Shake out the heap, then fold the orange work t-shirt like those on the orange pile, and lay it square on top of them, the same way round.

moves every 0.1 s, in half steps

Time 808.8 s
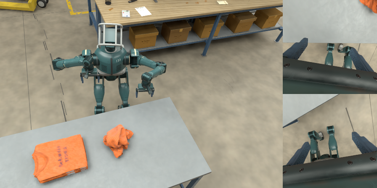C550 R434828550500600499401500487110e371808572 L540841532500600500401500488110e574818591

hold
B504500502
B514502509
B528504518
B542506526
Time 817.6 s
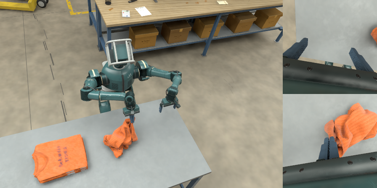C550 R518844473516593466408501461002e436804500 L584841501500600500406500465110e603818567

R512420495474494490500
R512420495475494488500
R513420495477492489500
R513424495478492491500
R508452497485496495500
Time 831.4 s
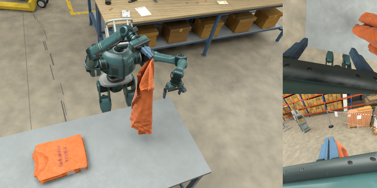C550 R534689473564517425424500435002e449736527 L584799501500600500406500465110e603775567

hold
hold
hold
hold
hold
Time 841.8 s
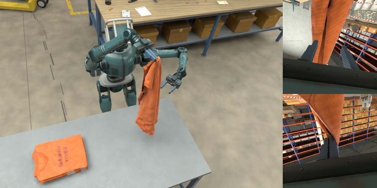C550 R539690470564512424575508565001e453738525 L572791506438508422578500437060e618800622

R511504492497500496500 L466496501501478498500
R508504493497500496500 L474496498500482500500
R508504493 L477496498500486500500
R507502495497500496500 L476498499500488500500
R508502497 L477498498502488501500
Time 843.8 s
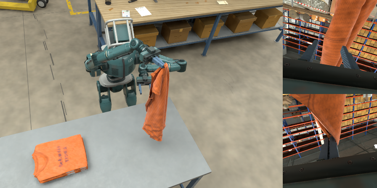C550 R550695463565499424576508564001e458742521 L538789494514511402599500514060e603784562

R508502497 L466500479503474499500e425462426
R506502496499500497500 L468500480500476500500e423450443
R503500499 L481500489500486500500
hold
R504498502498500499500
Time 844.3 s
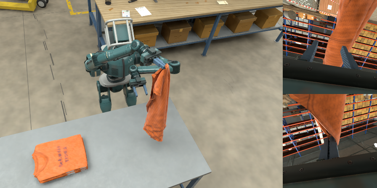C550 R551695462565497424576508564001e458743521 L531789490530512405595500530060e589776550

R502500501 L500500500500500500500
L498500499
hold
hold
hold
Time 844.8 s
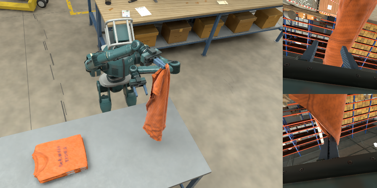C550 R551695462565497424576508564001e458743520 L531789490530512405595500530060e589777550

hold
hold
hold
hold
R500498500
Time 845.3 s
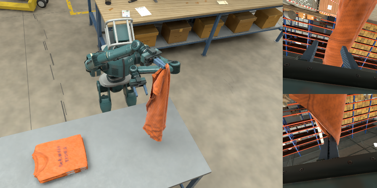C550 R551695462565497424576508564001e458743520 L531789490530512405595500530060e589777550

R500496500
hold
R499498502
hold
hold
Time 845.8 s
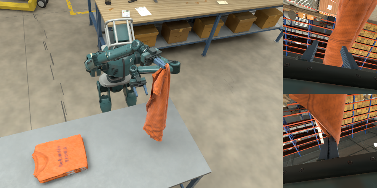C550 R551695462565497424576508564001e458742521 L531789490530512405595500530060e589777550

hold
hold
hold
hold
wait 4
L499500497500498500515
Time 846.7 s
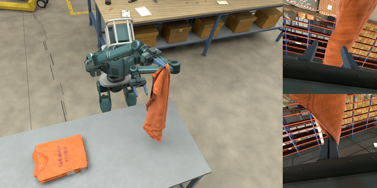C550 R551695462565497424576508564001e458742521 L531789490530512405595500530060e589777550

L494500490500486500500e469482482
L489502481500474500500e437466469
L487500476501468498500e425460468
L490500475501466498500e423464471
R502500501 L494500475500466500500e425468477
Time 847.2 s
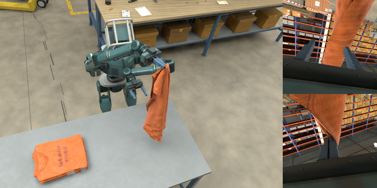C550 R551695462565497424576508564001e458743521 L529789486549512414587499550075e575769544

L495502473500466500500e426464484
L497502474500468500500e424462492
L499500475500468500500e424466496
L503500475500466500500e428476496
L504500473500466500500e429486494
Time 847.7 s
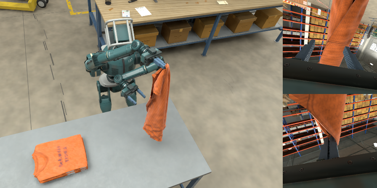C550 R551695462565497424576508564001e459743521 L529789479571512431570499571075e555761541

L508500470500468500500e435496493
L509500469500468500500e437504492
L509502467500468500500e438514490
L508502470500470500500e442522487
L507500481500482500500e466516492
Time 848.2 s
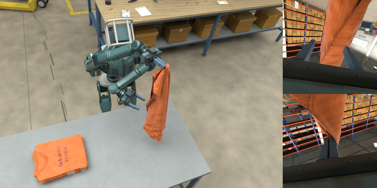C550 R551695462565497424576508564001e458742521 L531790471590512458543500590075e538763539

hold
hold
hold
hold
hold
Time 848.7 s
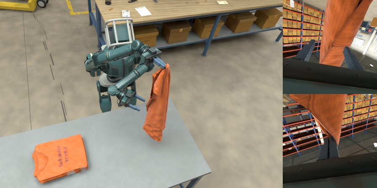C550 R551695462565497424576508564001e458742521 L531790470591512460541500591075e537764538

hold
hold
hold
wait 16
L513500500
L530500499
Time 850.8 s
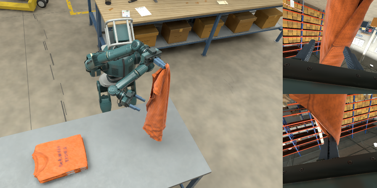C550 R551695462565497424576508564001e458742521 L532790470591512460541500591075e538764538

L538500499
L538500499
L536500500
L534500499
L537500498
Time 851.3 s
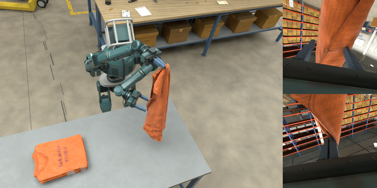C550 R551695462565497424576508564001e458742521 L542790470591512460541500591075e546762539

L535502497
L522502500
hold
hold
hold
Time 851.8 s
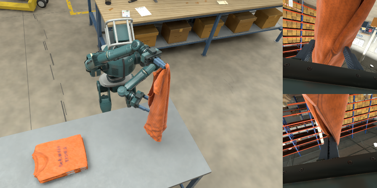C550 R551695462565497424576508564001e458742521 L547790469591512460541500591075e549761540

hold
hold
hold
hold
hold
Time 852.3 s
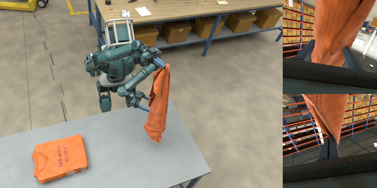C550 R551695462565497424576508564001e458742521 L547790469591512460541500591075e549761540

L500500500500500500460
L500500500500500500460
L500500500500500500460
L500500500500500500460
L500500500500500500460
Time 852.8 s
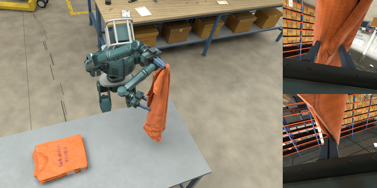C550 R552695462565497424576508564001e458742521 L547790469591512460541500591046e549761540

L500500500500500500490
L500500500500500500490
L500498500500500500490
L500498500500500500490
L500500500500500500490
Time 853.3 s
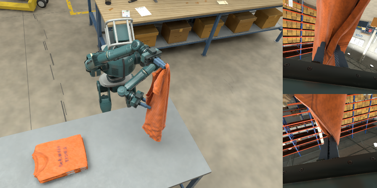C550 R552695462565497424576508564001e458742521 L547790469591512460541500591024e549761540

L500500500500500500490
L500500500500500500492
L500500500500500500493
hold
hold
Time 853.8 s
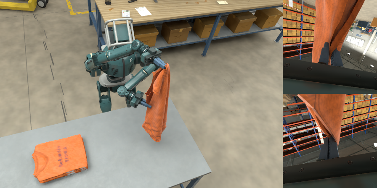C550 R552695462565497424576508564001e458742521 L547790469591512460541500591008e549761540

hold
hold
hold
hold
hold
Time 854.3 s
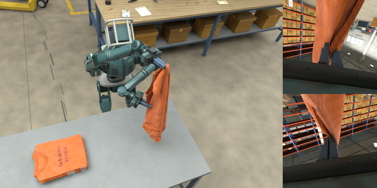C550 R552695462565497424576508564001e458742521 L547790469591512460541500591008e549761540

hold
hold
hold
hold
hold
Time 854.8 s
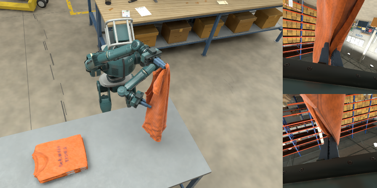C550 R552695462565497424576508564001e458742521 L547790469591512460541500591008e549761540

hold
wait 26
R492498498498502508500 L498492513508510497500e506474516
R484498497496504513500 L497486525519518494500
R478498500494504517500 L496480531521524493500
R476500499496502518500 L497480530523524493500
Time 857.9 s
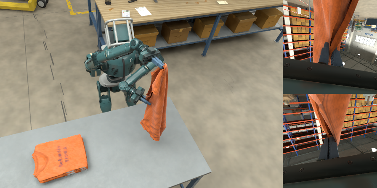C550 R548695462563501422576518562001e457742521 L546787474585514449552487584008e553755545

R474502494495502520500 L501478525523524493500
R474502494495504520500 L504476524523524493500
R473502496494504517500 L505474522521524493500
R472500498494504517500 L507474521521522493500
R470502499494502522500 L510474516522520491500
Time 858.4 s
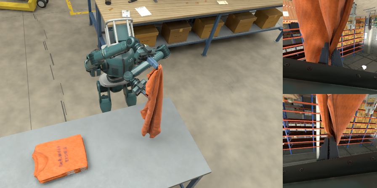C550 R541695461560507420574533559001e453740521 L547781480574521436567467567008e564746555

R468504498494502526500 L513472515523520489500
R463504498494502526500 L517468515522520486500
R462506497492502525500 L518464518522520486500
R459506498492500525500 L523462518522520486500
R457508497493500528500 L524462519522520486500
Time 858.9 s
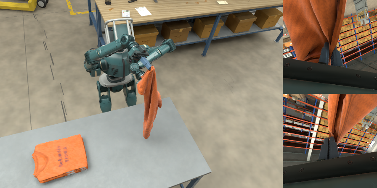C550 R531697460557515419564554555001e447739521 L552772484564527428572447545007e574742567

R456508499493502528500 L525462517523520485500
R458510500491502527500 L525460517523520485500
R456510499492502525500 L527458518520520485500e535494552
R454512498494502526500 L526458515520520485500
R456512499494502526500 L526456515522520486500
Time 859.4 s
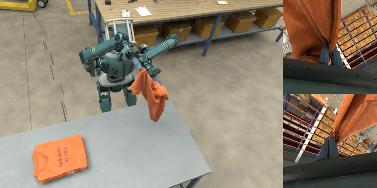C550 R521699460551522417551570550001e439738520 L558762488555533424570432522008e584740580

R458512500494500526500 L525456512522520486500
R460512500494500526500 L524454510521522484500
R462514499494500526500 L522454509520522483500
R464516500496500527500 L522452509518520482500
R464518500499498529500 L523452507516520481500
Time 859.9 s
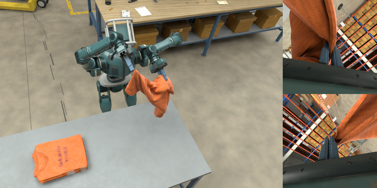C550 R510703460545529415533583546001e432738520 L565751491546541421562421495008e590742588

R464522500502496528500 L522450506514520480500
R466524501501496525500 L521448503514522480500
R467526504500496527500 L519448502514522480500e502498514
R470528503500496527500 L520450501512520479500
R470530503501496525500 L520450501511520481500
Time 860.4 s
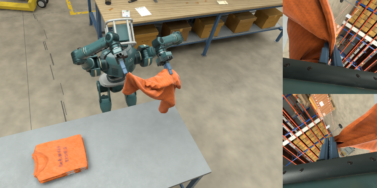C550 R501710460539540417508588547001e427739520 L571736492538544419542413472008e591742592

R470530501501496525500 L520448501513520482500
R470532501501498525500 L518448500513518482500
R471532504501498525500 L517448497512518479500
R471534504499496524500 L517448497511520481500
R474532503500496522500 L515452496511518483500
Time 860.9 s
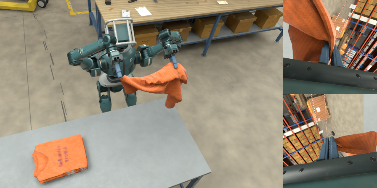C550 R494717461532547418489588546001e421741519 L575724492531548418524413458008e589741590

R484520501501498516500 L510470498508512488500
L504490497503504495500
R502500501
hold
hold
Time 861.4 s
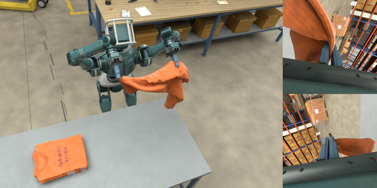C550 R492720461529550418482587547001e420741519 L576720492530549418517413454008e588740588

hold
hold
hold
hold
L500498500
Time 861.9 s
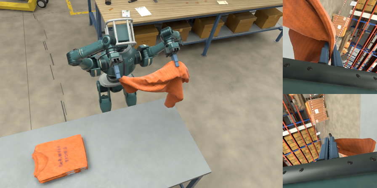C550 R492720461529550418483587547001e420741519 L576720492530549418517413454008e588740588

hold
L500498500
hold
hold
hold
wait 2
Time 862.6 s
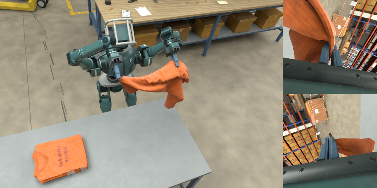C550 R492720461529550418483587547001e420741519 L576720492530549418517413454008e587740588

hold
hold
hold
hold
hold
R511482501495498496500 L493522501497506512500
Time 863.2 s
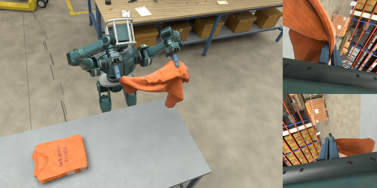C550 R492720461529550418483587547001e420741519 L576720492530549418517413454008e587740588

R523464502494496490500 L486546502492512525500
R531456504492496489500 L486558502491514531500
R531458504492496489500 L484556501491514533500e547540523
R527460504490496488500 L479554498489514532500
R525462503490496488500 L478554500490514531500
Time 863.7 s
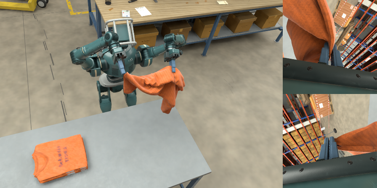C550 R499710462536542417489591541001e425739520 L572734491507547412534416458007e599750593

R529464505490496488500 L479554501491514531500
R530468506492496489500 L479552501491514531500
R530470506493496492500 L478552500496514531500
R529472505495496493500 L475554501500516531500
R529474505495496491500 L474554498504516533500
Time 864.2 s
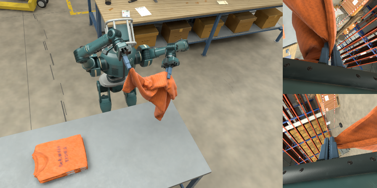C550 R506703463542533416495594535001e431737522 L567746491486541410550424458007e609762597

R528476507495496491500 L474554498504516533500
R528478507495496491500 L472552498504516533500e519536507
R530478508495496491500 L471552499502516532500
R530478508495496491500 L471552499502516532500
R530482508495496491500 L472552498504516533500
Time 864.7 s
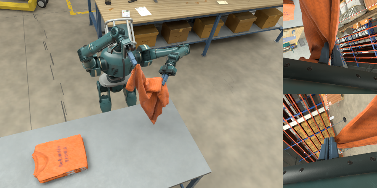C550 R514696465548526416502595531001e437736523 L559762491460535415564444447007e614773598

R530484506495496491500 L470548497505516531500
R526486506496496494500 L470544497504514529500
R516490503497498496500 L483528498502508519500
R505496503 L494512499
hold
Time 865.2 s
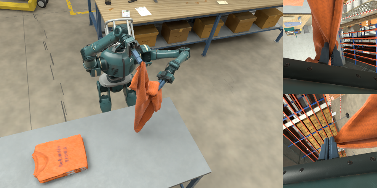C550 R520693466551522417505596529001e441736524 L554771490446527420568459440007e616780597

hold
hold
hold
L501498503499500502540
L499498502499500502540
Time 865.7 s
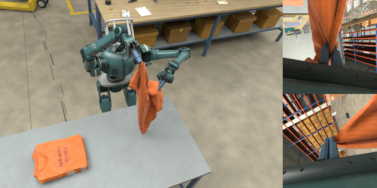C550 R519693466551522417506596529001e441736524 L554771490446527420568459440010e616780597

L500500500500500500540
L500500500500500500540
L500500500500500500532
hold
hold
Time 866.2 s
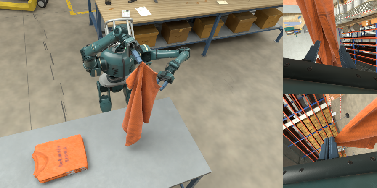C550 R519693466551522417505596529001e441736524 L554771490446527420568459440050e616780597

hold
hold
hold
hold
hold
